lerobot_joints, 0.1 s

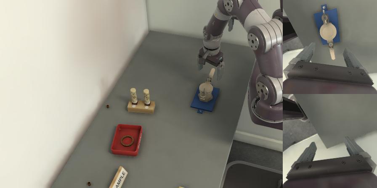R joints 43 10 31 123 1 16 61, 259 -371 182, 0 0 -100, 97 -25 0, 94. L joints -46 34 27 92 0 26 -66, 339 -105 132, 1 -1 -100, 93 -38 1, 94. Torso joints 839. Base. Camera 96 1053 1215, 32 -62 -72, -92 -37 -9
{"right_j1.pos": 42.7, "right_j2.pos": 9.8, "right_j3.pos": 31.0, "right_j4.pos": 122.7, "right_j5.pos": 0.7, "right_j6.pos": 16.5, "right_j7.pos": 61.3, "right_grip.pos": 100, "left_j1.pos": -46.5, "left_j2.pos": 33.7, "left_j3.pos": 27.5, "left_j4.pos": 91.5, "left_j5.pos": -0.2, "left_j6.pos": 26.3, "left_j7.pos": -65.6, "left_grip.pos": 100, "t1.pos": 839.1, "forward.pos": 0.0, "left.pos": 0.0, "turn_left.pos": 0.0}

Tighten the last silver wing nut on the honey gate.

{"right_j1.pos": 42.6, "right_j2.pos": 9.8, "right_j3.pos": 31.0, "right_j4.pos": 122.7, "right_j5.pos": 0.7, "right_j6.pos": 16.4, "right_j7.pos": 61.4, "right_grip.pos": 100, "left_j1.pos": -46.4, "left_j2.pos": 23.9, "left_j3.pos": 28.0, "left_j4.pos": 99.9, "left_j5.pos": -0.1, "left_j6.pos": 27.4, "left_j7.pos": -65.6, "left_grip.pos": 100, "t1.pos": 839.0, "forward.pos": -0.1, "left.pos": 0.1, "turn_left.pos": 0.0}
